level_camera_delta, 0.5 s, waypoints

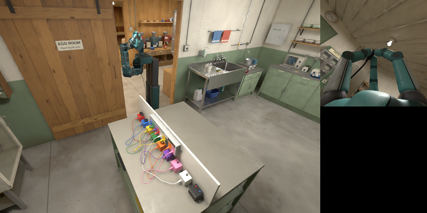R -182 185 1313, 36 -68 -64, -92 -37 -12, 10, tips 0 -14 152, 9 5 151, -13 7 152. Base. Camera 1943, 2 56 83, 100 -3 0

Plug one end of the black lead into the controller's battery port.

R474490493496500497490t500504498i500500500m504498498 B500500500
